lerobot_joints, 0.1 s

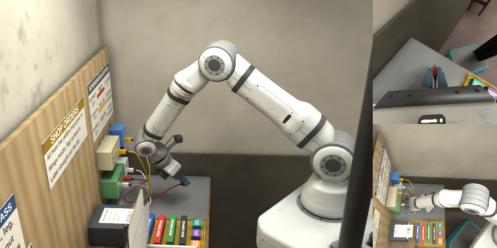R joints -26 49 98 -28 64 -34, 524 117 89, -19 -56 -81, -97 21 8, 11. Torso joints 552. Camera -363 964 856, 65 -64 -41, -70 -71 -1
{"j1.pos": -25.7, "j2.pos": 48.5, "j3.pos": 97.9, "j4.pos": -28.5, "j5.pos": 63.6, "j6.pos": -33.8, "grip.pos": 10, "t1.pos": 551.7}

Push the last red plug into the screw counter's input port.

{"j1.pos": -26.4, "j2.pos": 43.7, "j3.pos": 102.3, "j4.pos": -30.4, "j5.pos": 57.1, "j6.pos": -43.3, "grip.pos": 0, "t1.pos": 551.7}
